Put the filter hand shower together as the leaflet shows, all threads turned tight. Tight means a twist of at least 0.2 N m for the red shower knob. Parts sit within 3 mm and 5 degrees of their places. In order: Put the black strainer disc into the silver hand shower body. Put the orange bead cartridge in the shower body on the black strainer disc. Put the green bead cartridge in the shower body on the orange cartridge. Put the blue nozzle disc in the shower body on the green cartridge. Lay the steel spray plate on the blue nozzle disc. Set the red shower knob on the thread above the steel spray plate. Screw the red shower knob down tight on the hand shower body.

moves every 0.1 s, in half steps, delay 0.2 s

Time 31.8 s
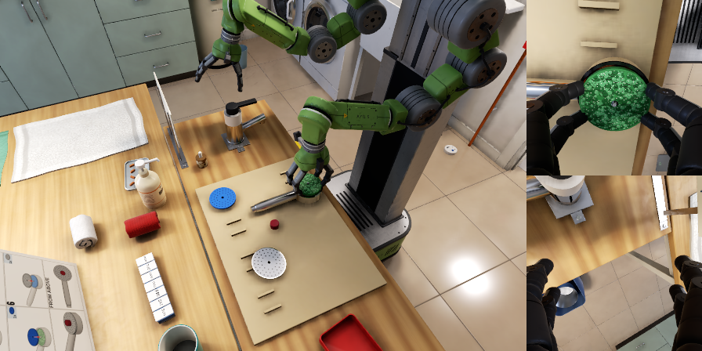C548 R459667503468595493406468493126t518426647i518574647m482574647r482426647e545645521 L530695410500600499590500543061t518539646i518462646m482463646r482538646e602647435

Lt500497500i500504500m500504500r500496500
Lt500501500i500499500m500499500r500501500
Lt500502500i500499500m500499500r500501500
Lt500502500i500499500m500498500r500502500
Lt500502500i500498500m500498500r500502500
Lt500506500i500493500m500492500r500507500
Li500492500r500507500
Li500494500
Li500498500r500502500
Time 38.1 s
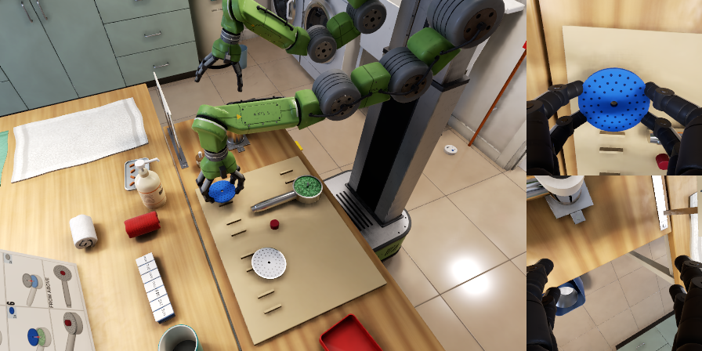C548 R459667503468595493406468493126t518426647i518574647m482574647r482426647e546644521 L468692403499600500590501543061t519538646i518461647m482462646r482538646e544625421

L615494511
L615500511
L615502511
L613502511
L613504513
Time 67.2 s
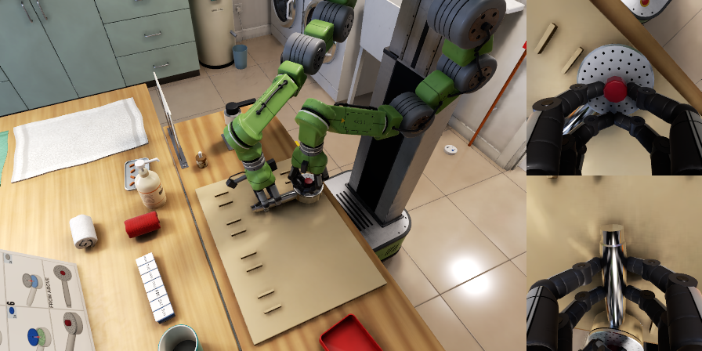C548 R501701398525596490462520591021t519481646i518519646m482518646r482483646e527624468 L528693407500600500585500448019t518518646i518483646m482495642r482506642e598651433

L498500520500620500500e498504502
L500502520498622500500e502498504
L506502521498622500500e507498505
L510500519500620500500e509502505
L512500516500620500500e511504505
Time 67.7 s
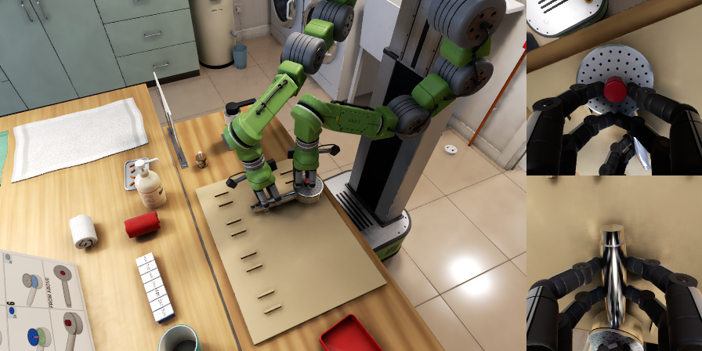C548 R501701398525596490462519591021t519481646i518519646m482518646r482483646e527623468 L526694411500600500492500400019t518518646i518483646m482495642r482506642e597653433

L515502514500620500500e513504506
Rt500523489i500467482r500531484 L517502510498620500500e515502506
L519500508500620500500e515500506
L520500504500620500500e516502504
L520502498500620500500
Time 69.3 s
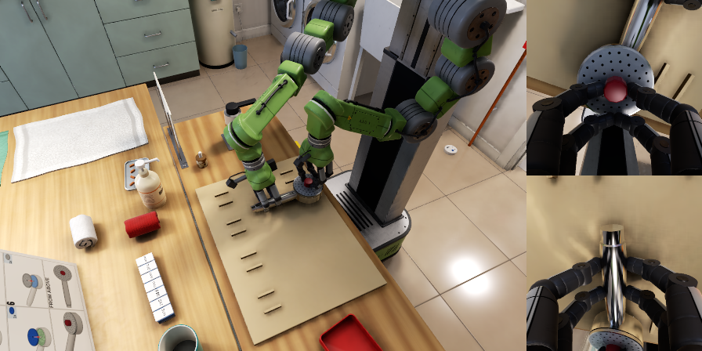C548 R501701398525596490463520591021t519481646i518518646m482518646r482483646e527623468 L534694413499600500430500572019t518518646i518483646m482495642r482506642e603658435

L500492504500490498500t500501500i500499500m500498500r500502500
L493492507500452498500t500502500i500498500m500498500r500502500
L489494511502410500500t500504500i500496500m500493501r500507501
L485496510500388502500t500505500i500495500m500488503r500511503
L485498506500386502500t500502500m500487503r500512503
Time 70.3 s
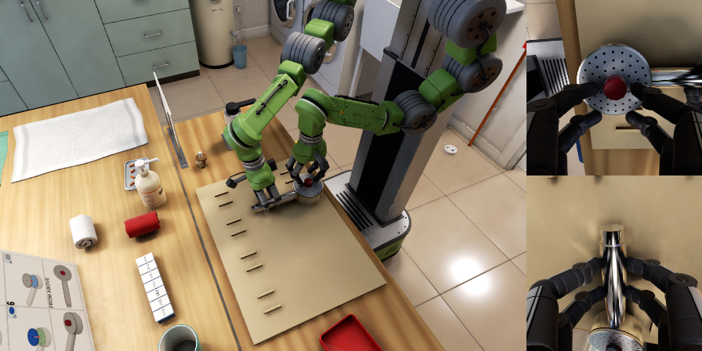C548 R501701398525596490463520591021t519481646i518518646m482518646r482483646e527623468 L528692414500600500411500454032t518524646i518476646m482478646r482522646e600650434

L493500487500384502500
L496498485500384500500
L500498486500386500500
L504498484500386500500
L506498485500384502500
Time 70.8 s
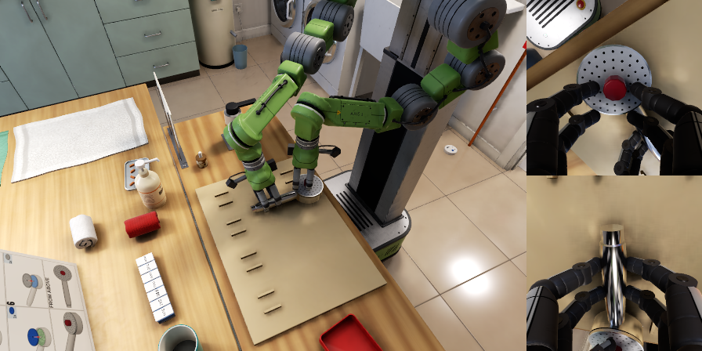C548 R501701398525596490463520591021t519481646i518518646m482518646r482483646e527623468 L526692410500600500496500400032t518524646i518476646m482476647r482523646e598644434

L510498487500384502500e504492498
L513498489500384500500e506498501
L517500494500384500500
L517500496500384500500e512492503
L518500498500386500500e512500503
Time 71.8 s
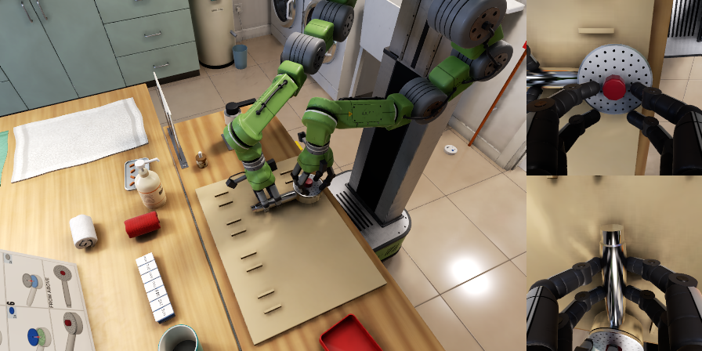C548 R501701398525596490463520591021t519481646i518518646m482518646r482483646e527623468 L533692406500600500588500547032t518524646i518476646m482476647r482523646e603640435

L508498517500384500500e509502505
L506500519500384500500e508500503
L504500521500384500500e506500503
L498498520500384502500e502500500
Ri501467481m501468483r501531484 L494498517500384502500e498498500
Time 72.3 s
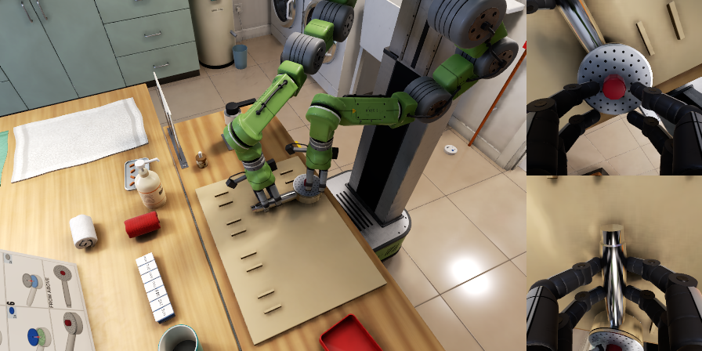C548 R501701398525596490463520591021t519481646i518518646m482518646r482483646e527623468 L535693410500600500503500600032t518524646i518476646m482476647r482523646e607640436

L492498517500392500500e494496499
L495500511500430500500
hold
L502498502
hold
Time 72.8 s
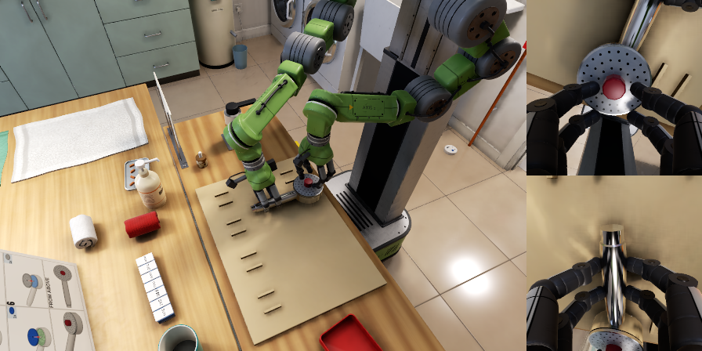C548 R501701398525596490463520591021t519481646i518518646m482518646r482483646e527623468 L533693413500600500428500569032t518524646i518476646m482476647r482523646e607640436

Lt500498500i500502500m500503500r500498500
Lt500492500i500505500m500505500r500496500
Lt500495500m500505500
Lt500495500i500505500m500505500r500496500
Lt500501500i500499500m500505500r500496501
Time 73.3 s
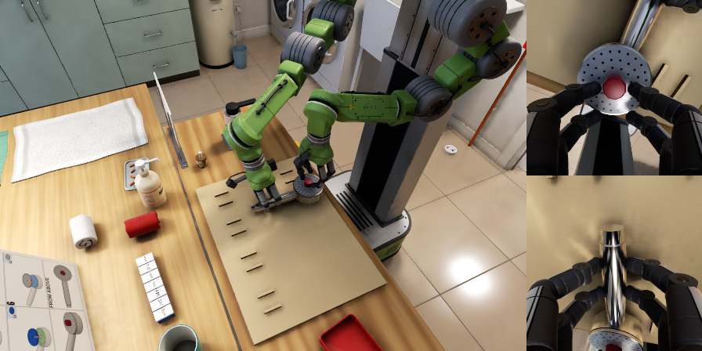C548 R501701398525596490463520591021t519481646i518518646m482518646r482483646e527623468 L534692413500600500428500569025t518520647i518479646m482479647r482521646e607640436

hold
Lt500499500i500501500m500501500r500499500
Lt500492498i500510497m500507497r500493497
Lt500487496i500518494m500515494r500486494
Lt500484494i500523491m500520491r500481492
L502500500500506500500m500514493r500486494
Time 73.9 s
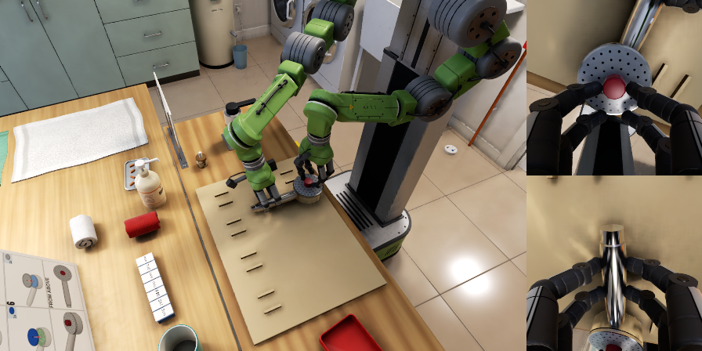C548 R501701398525596490463520591021t519481646i518518646m482518646r482483646e527623468 L534692413500600500428500569023t518519647i518480647m482485646r482516646e607640436

L506500497500546500500t500483493i500523491m500511495r500489495
L509498491500590500500
L508498485500612500500
Re500498500 L506500483500616500500e492526497
L502500484500616500500
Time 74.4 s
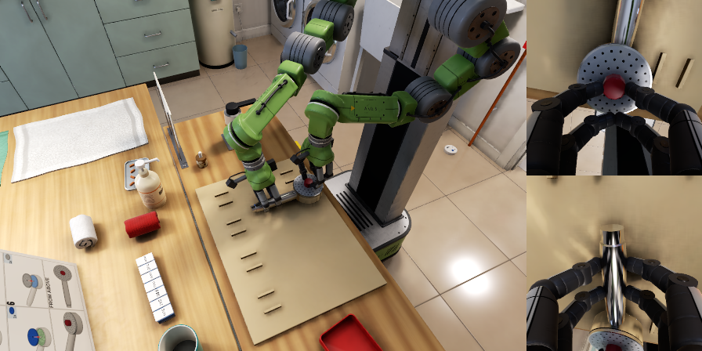C548 R501701398525596490463520591021t519481646i518518646m482518646r482483646e527623468 L534692412500600500453500588020t519517647i518482646m482495642r482507642e607641436

L498500484498616500500
L494500485498616500500
L491500487500616500500
L489500489500616500500
L485500492498616500500
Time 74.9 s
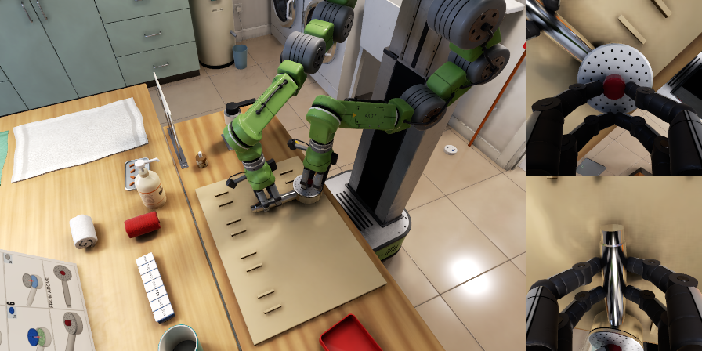C548 R501701398525596490463520591021t519481646i518518646m482518646r482483646e527623468 L534693408499600500554500584020t519517647i518482646m482495642r482507643e605646435

L484498496498614500500
L484498500500616500500
Rt499523490i501467481m501468483r501531484 L484500502500616500500
Ri501467481m501468483r501531484 L483500506498616500500
Ri501467481m501468483r501531484 L485500510498616500500e484502496
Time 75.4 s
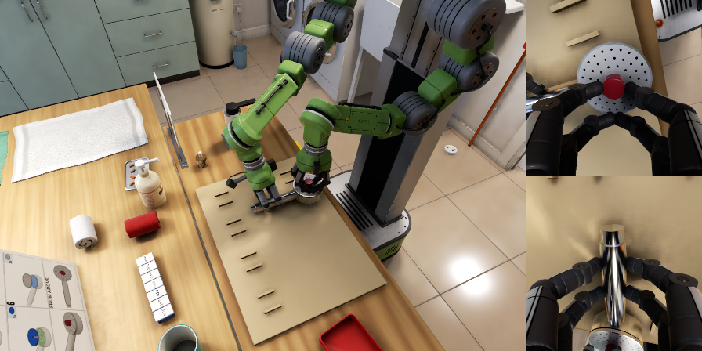C548 R501701398525596490463520591021t519481646i518518646m482518646r482483646e527623468 L530693405500600501600500496020t519517647i518481647m482495642r482507643e599650433

Ri501467481m501468483r501531484 L486500515500616500500e488494499
Ri501467481m501468483r501531484e498504500 L490500517500616500500e492494499
L494500519500616500500e496500502
L498500520500616500500e500502502
L500500520500616500500e504502504
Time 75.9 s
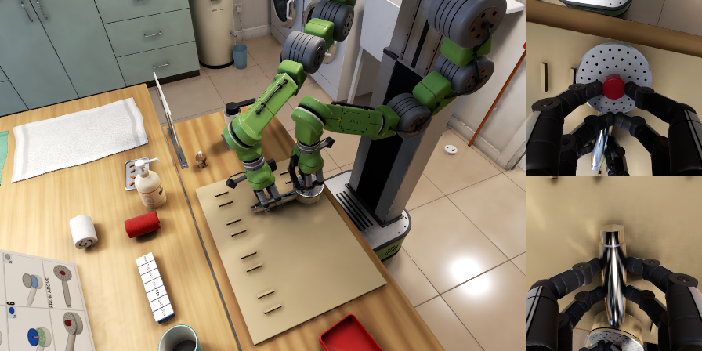C548 R501701398525596489463520591021t518481646i518518646m482518646r482483646e527623468 L526693408500600501545500411020t519517647i518481647m482495642r482507643e596651432

L504500521500616502500e506502505
L508500519500616502500e509502505
L512500517500616500500e511502505
L515500514498616500500e515502506
L517500512500616500500e517504506
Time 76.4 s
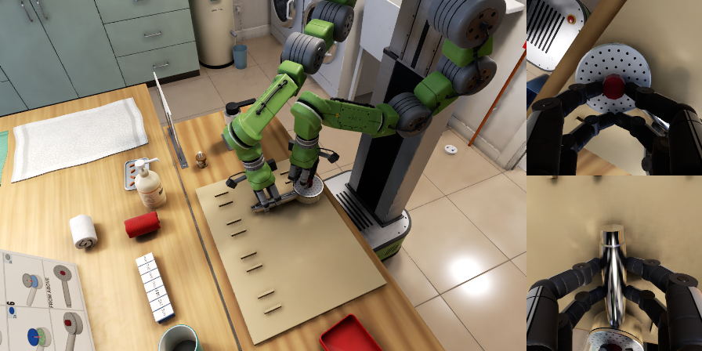C548 R501701398525596489463520591021t518481646i518518646m482518646r482483646e527623468 L526693412500600500445500416020t519517647i518481647m482495642r482507643e597651433

L519500508500616500500e516504504
L520500504500616500500e516508504
L520500500500616500500
L519500496500616500500
L517500494500608500500
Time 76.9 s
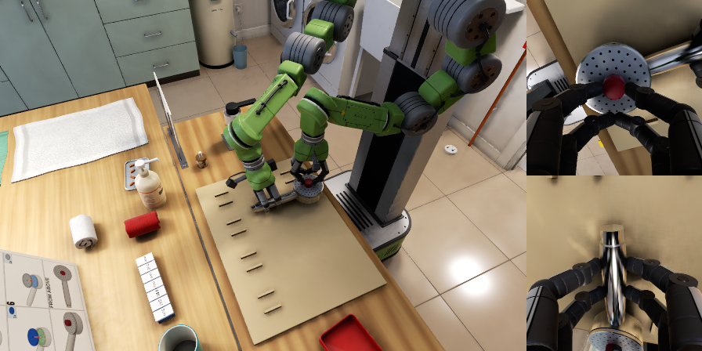C548 R501701398525596489463520591021t518481646i518518646m482518646r482483646e527623468 L531693415500600500400500506020t519517647i518481647m482495642r482507643e602652435

L511500495500570500500
hold
hold
hold
Lt500492497i500512496m500505498r500495498
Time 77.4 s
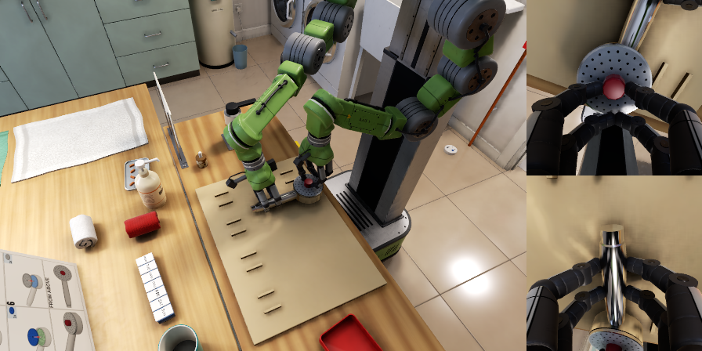C548 R501701398525596489463520591021t518481646i518518646m482518646r482483646e527623468 L534693413500600500430500571020t519517647i518481647m482495642r482507643e603656435

Lt500501500i500501500m500501500r500499500
Li500499500m500499500r500501500
Lt500501500i500498500m500498500r500501500
Lt500501500i500498500m500498500r500502500
Lt500502500i500497500m500497500r500503500
Lt500506500i500495500m500488502r500510502
Li500497500m500486503r500512503
Lt500502500i500499500m500488503r500511503
Lm500492502
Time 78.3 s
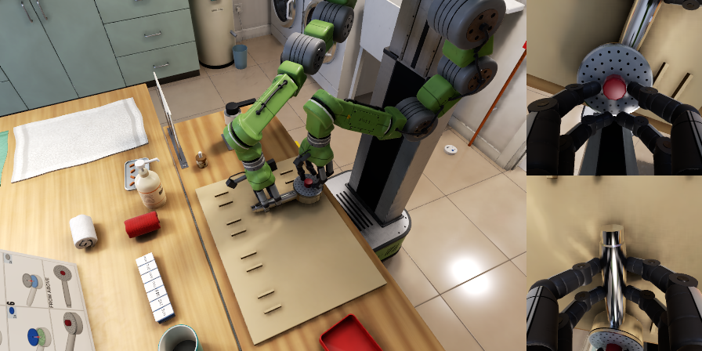C548 R501701398525596489463520591021t518481646i518518646m482518646r482483646e527623468 L534693413500600500430500571029t519522647i518477647m482490644r482512644e603656435

Lr500504501
L500496500
L498496502500476500500
L493498507500430500500m500499500
L487500511500398500500
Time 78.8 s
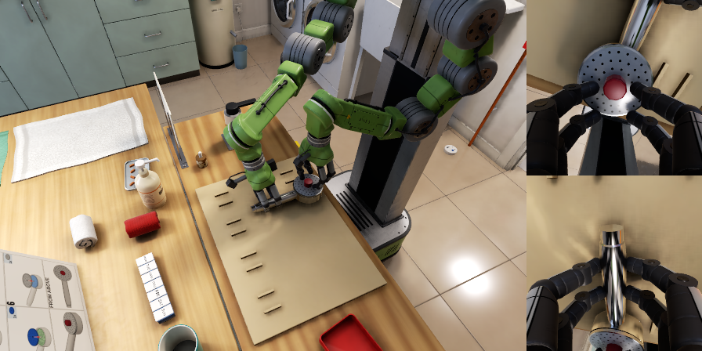C548 R501701398525596489463520591021t518481646i518518646m482518646r482483646e527623468 L534693413500600500430500571032t519524647i518476647m482477647r482523647e603656435

L483498508500386500500
L483498504500384500500
L484498500500384500500
L484498498500384500500
L487498494500386502500
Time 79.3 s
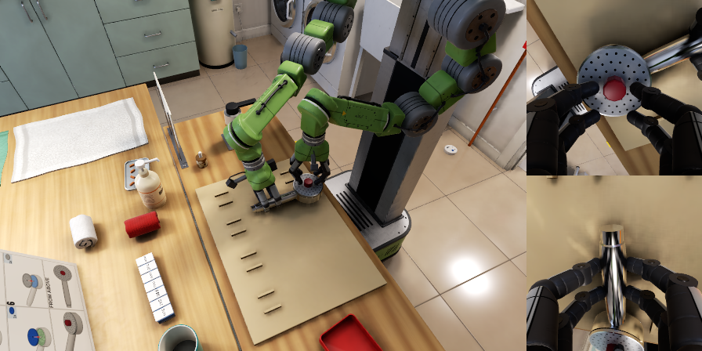C548 R501701398525596489463520591021t518481646i518518646m482518646r482483646e527623468 L530693414500600500400500494032t519524647i518476647m482476647r482523647e601651435

L489498491500384502500
L491498487500384500500
L494498485500384500500
L498498486500386500500
L502500486500386500500
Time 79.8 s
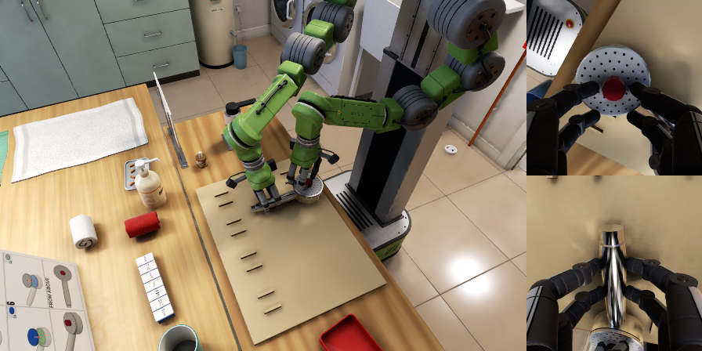C548 R501701398525596489463520591021t518481646i518518646m482518646r482483646e527623468 L526693412500600501456501410032t519524647i518476647m482476647r482523647e599645434

L506500485500384500500
Re498498500 L508498487498384500500e502494498
L512498487498384500500e504496500
L515498492500384500500e508494501
L517498494500384500500e510494501
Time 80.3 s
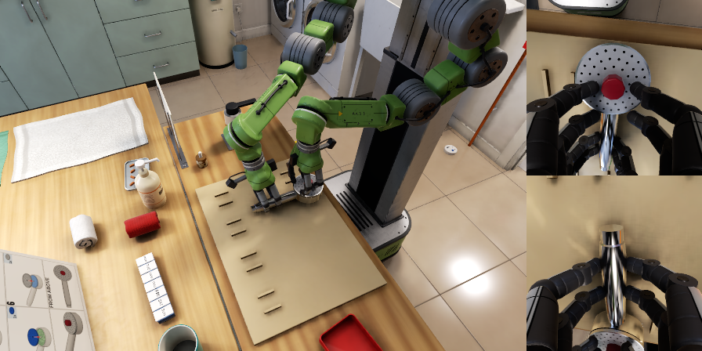C548 R501701398525596489463520591021t518481646i518518646m482518646r482483646e527623468 L527693407500600500556500417032t519524647i518476647m482476647r482523647e599640433

L519500496500384500500e512500503
L518500500500384500500e514506504
L518498504500384500500e513502506
L517498508500384500500e515502506
L515498512500384500500e513502506
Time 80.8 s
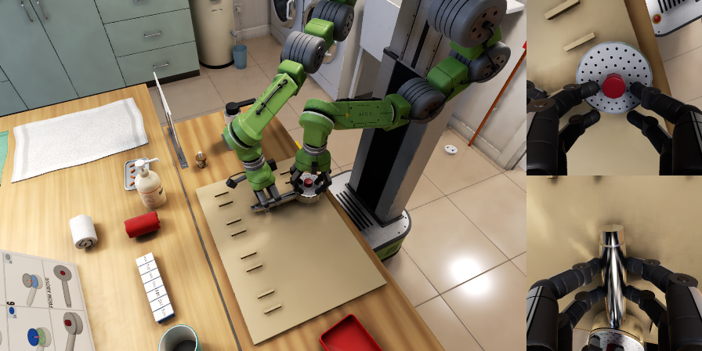C548 R501701398525596489463520591021t518481646i518518646m482518646r482483646e527623468 L531693405500600501600500508032t519524647i518476647m482476647r482523647e602640434

L514500516500384500500e513504506
L512498517500384500500e511502505
L508498519500386500500e508500503
L504498519500386500500e504500502
L500500520500384500500e502500500
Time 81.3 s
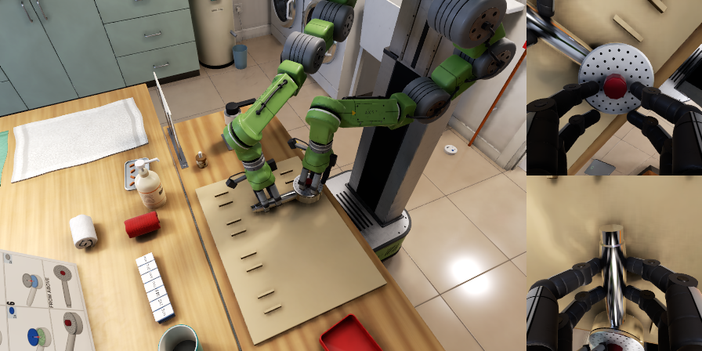C548 R501701398525596490463520591021t518481646i518518646m482518646r482483646e527623468 L534693408500600500543500590032t519524647i518476647m482476647r482523647e606640436

L498500520500382500500e498498500
L494498517500384500500e494498499
L492498513500410500500e494498499
L497498508500454500500
hold
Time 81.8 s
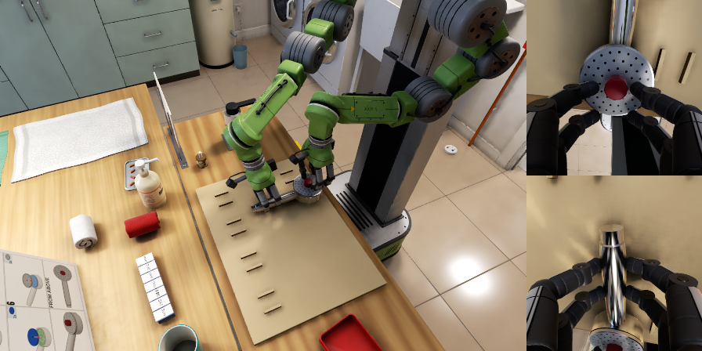C548 R501701398525596490463520591021t518481646i518518646m482518646r482483646e527623468 L534693412500600500443500582032t519524647i518476647m482476647r482523647e607640436

hold
hold
Lt500494500i500506500m500505500r500495500
hold
Lt500494500m500505500r500495500
Lt500500499i500506500m500505500r500495500
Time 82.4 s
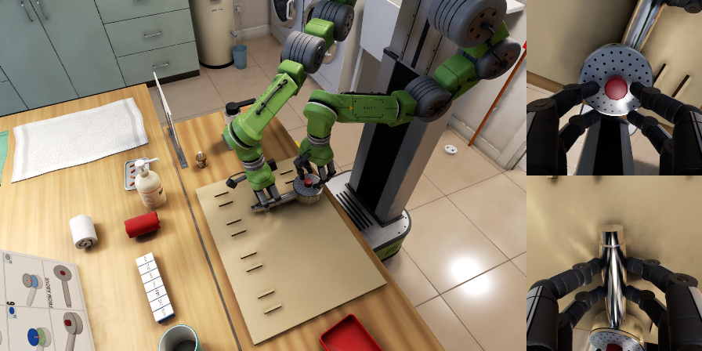C548 R501701398525596489463520591021t518481646i518518646m482518646r482483646e527622468 L534693413500600500428500569030t519523647i518477647m482477647r482523647e607640436

Lt500498499i500502500m500502500r500498500
Lt500492497i500509497m500508497r500492497
Lt500485495i500516493m500514494r500485494
Lt500482493i500521490m500519491r500481491
L502498498500524500500m500514494
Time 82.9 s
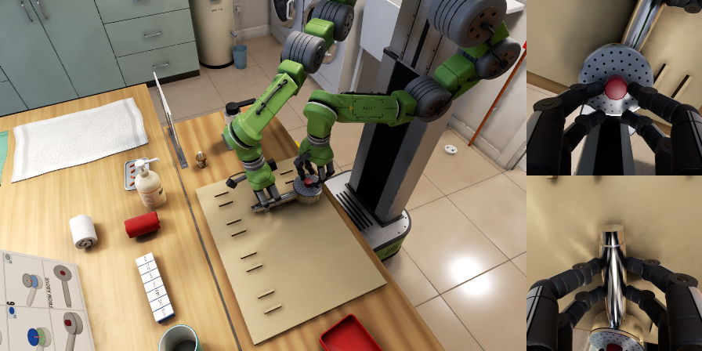C548 R501701398525596489463520591021t518481646i518518646m482518646r482483646e527622468 L534693413500600500428500569022t519520647i518482647m482484646r482516646e607640436

L507498493500568500500t500482493i500521491r500491496
L508498487500602500500
L506500485500616500500t500483494
Re500498500 L502498484498616500500e491526495
L498498484498616500500
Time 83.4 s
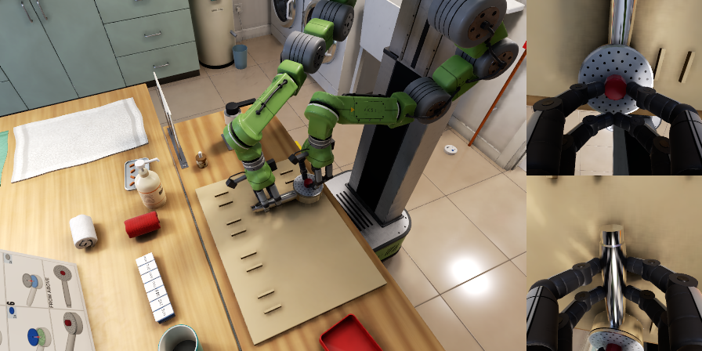C548 R501701398525596489463520591021t518481646i518518646m482518646r482483646e527622468 L534693412500600501462500593020t519519647i518483646m482494642r482505642e607642436

L494500485500616500500
L491500487500616500500
L489498489500616500500
L487498492498616500500
L484500496498616500500
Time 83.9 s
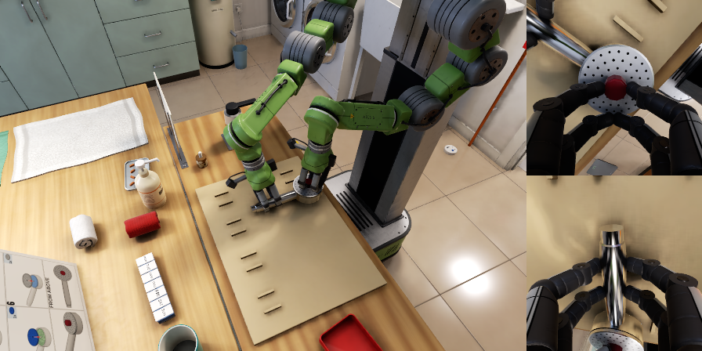C548 R501701398525596489463520591021t518481646i518518646m482518646r482483646e526622467 L534693407500600500562500578020t519519647i518483646m482494642r482505642e603647435

L482500500500616500500
L482498502500616500500
L483498506500616500500
L485500510500616500500e488504497
Re498508498 L486500515500614500500e490500499
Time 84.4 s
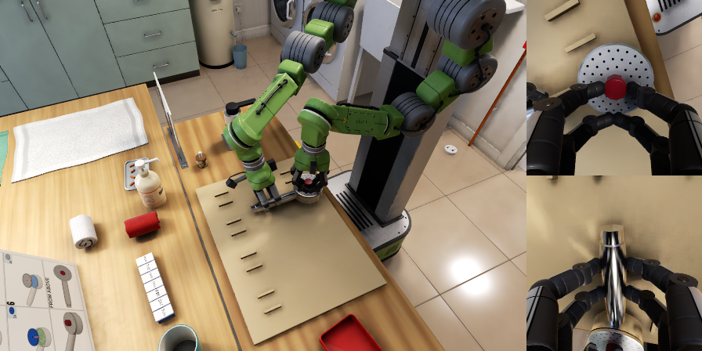C548 R501701398525596489463520591021t518481646i518518646m482518646r482483646e527622467 L529693406500600500599500485020t519519647i518483646m482494642r482505642e598651433

L490498517500616500500e494498499
L492498517500616502500e498502502
L496500520500616502500e500502502
L500500520500616500500e502502502
L504500521500616500500e504500502
